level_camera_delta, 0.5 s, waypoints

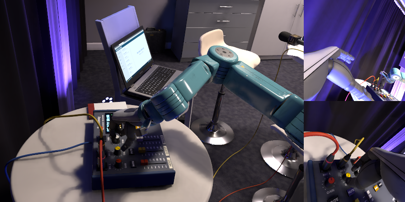R -50 529 601, -15 99 -2, -75 -10 65, 12, tips 15 28 124, 15 66 125, 6 44 75. L 244 405 145, -35 13 93, 87 40 27, 96, tips 15 12 123, 21 -106 124, 4 -106 125. Camera 1533, 4 54 84, 100 -8 0

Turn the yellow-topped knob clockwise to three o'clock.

R496518498499500500495t500504500i500498500m500500500
